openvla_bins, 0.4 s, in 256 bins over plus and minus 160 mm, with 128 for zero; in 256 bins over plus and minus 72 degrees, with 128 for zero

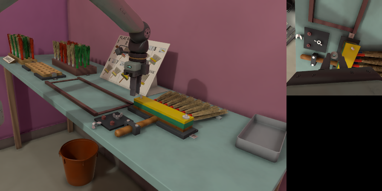R -32 -15 818, -9 94 34, 45 -26 85, 23. Camera 373, 8 -94 -34

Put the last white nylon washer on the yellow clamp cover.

147 119 174 129 116 123 0
